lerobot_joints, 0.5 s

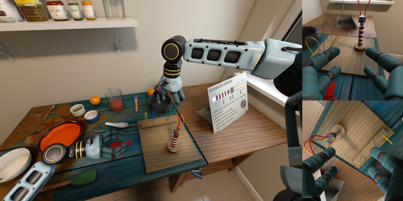R joints 124 40 -112 96 116 -88 13, 477 -171 1066, -1 0 -100, 79 62 -1, 54, tips 19 -35 131, 19 35 131, -19 35 131, -19 -35 131. L joints 6 43 -23 116 105 -53 25, 416 48 937, 15 -96 -26, -99 -15 0, 40, tips 18 28 131, 19 -28 131, -19 -28 131, -19 28 131. Torso joints 679. Base. Camera 136 -19 1388, 74 -17 -65, -22 -97 0
{"right_j1.pos": 123.9, "right_j2.pos": 40.0, "right_j3.pos": -112.2, "right_j4.pos": 96.4, "right_j5.pos": 115.7, "right_j6.pos": -88.4, "right_j7.pos": 12.8, "right_grip.pos": 48, "right_thumb_x.pos": 18.5, "right_thumb_y.pos": -34.9, "right_thumb_z.pos": 130.9, "right_index_x.pos": 18.6, "right_index_y.pos": 35.3, "right_index_z.pos": 131.0, "right_middle_x.pos": -18.6, "right_middle_y.pos": 34.8, "right_middle_z.pos": 130.9, "right_ring_x.pos": -18.6, "right_ring_y.pos": -35.2, "right_ring_z.pos": 131.0, "left_j1.pos": 6.4, "left_j2.pos": 42.5, "left_j3.pos": -23.0, "left_j4.pos": 115.7, "left_j5.pos": 104.8, "left_j6.pos": -52.9, "left_j7.pos": 25.2, "left_grip.pos": 36, "left_thumb_x.pos": 18.2, "left_thumb_y.pos": 27.9, "left_thumb_z.pos": 130.6, "left_index_x.pos": 18.6, "left_index_y.pos": -28.2, "left_index_z.pos": 131.1, "left_middle_x.pos": -18.6, "left_middle_y.pos": -28.1, "left_middle_z.pos": 130.6, "left_ring_x.pos": -18.6, "left_ring_y.pos": 28.2, "left_ring_z.pos": 130.7, "t1.pos": 678.7, "forward.pos": 0.0, "left.pos": 0.0, "turn_left.pos": 0.0}

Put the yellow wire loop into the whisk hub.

{"right_j1.pos": 105.0, "right_j2.pos": 15.4, "right_j3.pos": -109.8, "right_j4.pos": 59.7, "right_j5.pos": 110.5, "right_j6.pos": -84.3, "right_j7.pos": -34.6, "right_grip.pos": 48, "right_thumb_x.pos": 18.5, "right_thumb_y.pos": -34.9, "right_thumb_z.pos": 130.9, "right_index_x.pos": 18.6, "right_index_y.pos": 35.8, "right_index_z.pos": 131.0, "right_middle_x.pos": -18.6, "right_middle_y.pos": 34.9, "right_middle_z.pos": 130.5, "right_ring_x.pos": -18.6, "right_ring_y.pos": -35.6, "right_ring_z.pos": 131.0, "left_j1.pos": 6.2, "left_j2.pos": 42.5, "left_j3.pos": -22.9, "left_j4.pos": 115.8, "left_j5.pos": 104.9, "left_j6.pos": -52.9, "left_j7.pos": 24.9, "left_grip.pos": 36, "left_thumb_x.pos": 18.0, "left_thumb_y.pos": 28.1, "left_thumb_z.pos": 130.5, "left_index_x.pos": 18.6, "left_index_y.pos": -28.1, "left_index_z.pos": 131.1, "left_middle_x.pos": -18.6, "left_middle_y.pos": -27.8, "left_middle_z.pos": 130.6, "left_ring_x.pos": -18.6, "left_ring_y.pos": 28.0, "left_ring_z.pos": 130.7, "t1.pos": 679.7, "forward.pos": 0.0, "left.pos": -0.1, "turn_left.pos": 0.0}
